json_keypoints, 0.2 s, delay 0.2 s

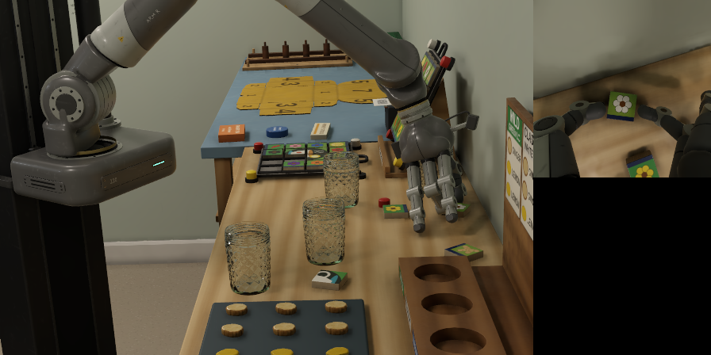R 713 290 10, 39 4 -92, 20 -98 5, 48, tips 0 -37 158, 30 124 157, 0 34 160, -30 125 157. Base. Camera 1367 -1140 563, -58 76 -30, 81 59 -6
{"arm": {"points": [665.6, 286.1, 120.1, 705.8, 323.7, 8.1, 719.7, 257.2, 11.5], "thumb": [0.0, -37.0, 158.1], "index": [30.3, 124.3, 157.1], "middle": [0.0, 34.3, 159.8], "ring": [-30.3, 124.6, 156.9]}, "base": [0.0, 0.0, 0.000]}

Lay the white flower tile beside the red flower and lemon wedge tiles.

{"arm": {"points": [666.3, 285.6, 120.2, 707.4, 318.2, 8.4, 719.2, 261.5, 11.2], "thumb": [0.0, -32.5, 158.1], "index": [30.3, 124.2, 157.2], "middle": [0.0, 28.9, 159.8], "ring": [-30.3, 124.7, 156.9]}, "base": [-0.1, 0.0, -0.001]}
